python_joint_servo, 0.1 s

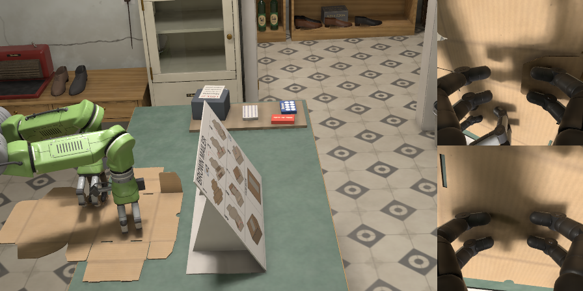R joints -21 14 51 23 34 -106 -50, 562 -14 1, 1 1 -100, -24 97 1, 46, tips 19 -30 131, 18 32 130, -18 31 131, -18 -31 130. L joints -9 -17 51 70 66 -125 -33, 450 44 24, -1 -37 -93, 1 93 -37, 47, tips 18 32 131, 18 -31 130, -18 -31 130, -18 31 131. Torso joints 772. Base. Camera 897 -1300 949, -5 87 -49, 100 3 -6
right.servo_j([-0.358, 0.249, 0.892, 0.397, 0.593, -1.846, -0.875])
right.gripper.move(0.046)
right.move_thumb(0.019, -0.030, 0.131)
right.move_index(0.018, 0.032, 0.130)
right.move_middle(-0.018, 0.031, 0.131)
right.move_ring(-0.018, -0.031, 0.130)
left.servo_j([-0.160, -0.303, 0.892, 1.227, 1.146, -2.174, -0.576])
left.gripper.move(0.047)
left.move_thumb(0.018, 0.032, 0.131)
left.move_index(0.018, -0.031, 0.130)
left.move_middle(-0.018, -0.031, 0.130)
left.move_ring(-0.018, 0.031, 0.131)
torso.move(0.772)
base.move(0.000, 0.000, 0.000)

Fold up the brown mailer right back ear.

right.servo_j([-0.353, 0.259, 0.857, 0.390, 0.590, -1.817, -0.890])
right.gripper.move(0.053)
right.move_thumb(0.019, -0.032, 0.133)
right.move_index(0.018, 0.036, 0.133)
right.move_middle(-0.018, 0.030, 0.131)
right.move_ring(-0.018, -0.037, 0.135)
left.servo_j([-0.161, -0.298, 0.882, 1.225, 1.138, -2.159, -0.586])
left.move_thumb(0.019, 0.032, 0.130)
torso.move(0.771)
